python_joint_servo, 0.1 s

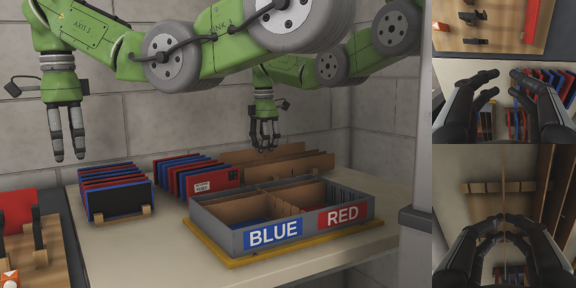R joints 9 6 51 42 138 123 -40, 561 -273 72, 0 1 -100, -98 20 0, 0, tips 18 -6 146, 18 7 146, -18 7 146, -18 -6 146. L joints 19 -17 80 52 64 -152 -148, 470 332 175, 0 0 -100, 98 -21 0, 16, tips 18 16 147, 18 -16 146, -18 -16 146, -18 16 146. Torso joints 805. Base. Camera -255 531 317, 78 -59 -20, -61 -79 -4
right.servo_j([0.159, 0.104, 0.892, 0.735, 2.401, 2.149, -0.701])
right.gripper.move(0.000)
right.move_thumb(0.018, -0.006, 0.146)
right.move_index(0.018, 0.007, 0.146)
right.move_middle(-0.018, 0.007, 0.146)
right.move_ring(-0.018, -0.006, 0.146)
left.servo_j([0.334, -0.292, 1.388, 0.900, 1.110, -2.653, -2.579])
left.gripper.move(0.016)
left.move_thumb(0.018, 0.016, 0.147)
left.move_index(0.018, -0.016, 0.146)
left.move_middle(-0.018, -0.016, 0.146)
left.move_ring(-0.018, 0.016, 0.146)
torso.move(0.805)
base.move(0.000, 0.000, 0.000)

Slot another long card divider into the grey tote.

right.servo_j([0.156, 0.075, 1.016, 0.725, 2.312, 2.290, -0.784])
right.move_thumb(0.018, 0.016, 0.133)
right.move_index(0.018, -0.022, 0.128)
right.move_middle(-0.018, -0.023, 0.127)
right.move_ring(-0.018, 0.023, 0.128)
left.servo_j([0.334, -0.294, 1.389, 0.901, 1.110, -2.654, -2.580])
left.move_thumb(0.018, 0.015, 0.146)
left.move_index(0.018, -0.015, 0.147)
left.move_middle(-0.018, -0.015, 0.147)
left.move_ring(-0.018, 0.015, 0.147)
